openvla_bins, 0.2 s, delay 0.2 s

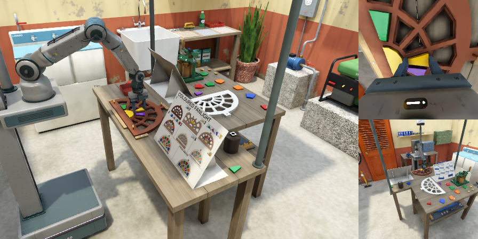R -250 -65 1669, -2 85 52, 87 -24 42, 53. Base. Camera 870, 3 -85 -53

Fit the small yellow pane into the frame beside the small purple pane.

128 129 129 128 128 128 158 128 128 128
